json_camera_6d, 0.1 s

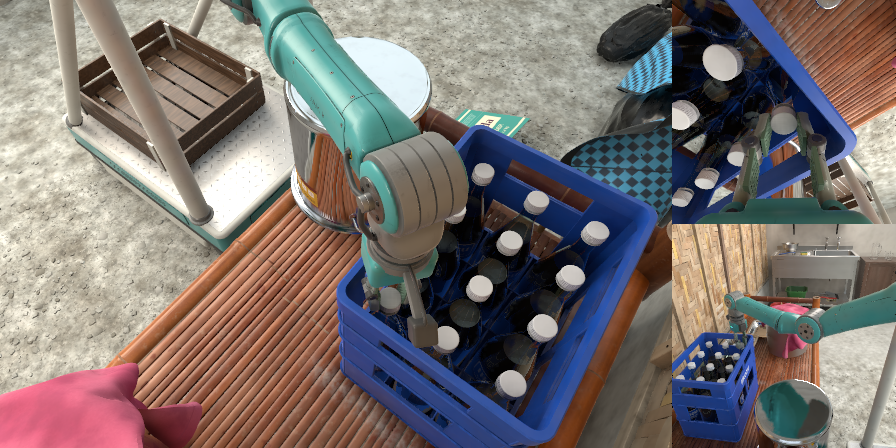R 69 91 577, 2 53 84, -98 19 -10, 29. Camera 867, -2 -53 -85
{"arm": {"position": [0.069, 0.091, 0.577], "rotation": [0.218, 0.823, -0.525, -0.976, 0.193, -0.104], "gripper": 0.029}}

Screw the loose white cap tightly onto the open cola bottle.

{"arm": {"position": [0.069, 0.092, 0.579], "rotation": [0.218, 0.824, -0.524, -0.976, 0.195, -0.100], "gripper": 0.024}}
